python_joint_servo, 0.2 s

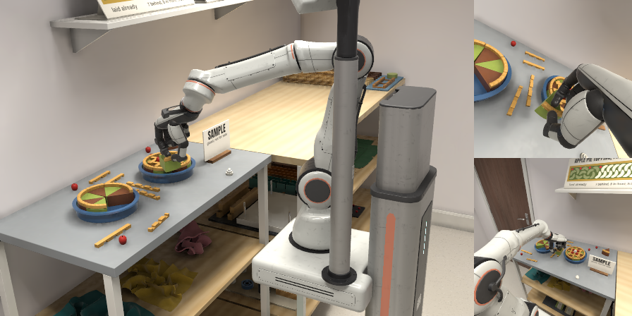R joints -17 -19 126 -48 51 41, 517 64 965, 5 -3 -100, 94 -32 6, 2, tips 24 49 154, 26 81 156, 9 64 89, -15 61 79, -31 60 72. Torso joints 365. Base. Camera -468 1327 1564, 48 -80 -35, -86 -50 -4
arm.servo_j([-0.297, -0.333, 2.203, -0.831, 0.895, 0.715])
arm.gripper.move(0.002)
arm.move_thumb(0.024, 0.049, 0.154)
arm.move_index(0.026, 0.081, 0.156)
arm.move_middle(0.009, 0.064, 0.089)
arm.move_ring(-0.015, 0.061, 0.079)
arm.move_little(-0.031, 0.060, 0.072)
torso.move(0.365)
base.move(0.000, 0.000, 0.000)

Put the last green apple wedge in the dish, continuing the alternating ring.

arm.servo_j([-0.310, -0.316, 2.188, -0.699, 0.799, 0.566])
arm.gripper.move(0.000)
arm.move_thumb(0.025, 0.055, 0.152)
arm.move_index(0.027, 0.074, 0.153)
arm.move_middle(0.009, 0.063, 0.090)
arm.move_ring(-0.015, 0.061, 0.080)
arm.move_little(-0.030, 0.059, 0.072)
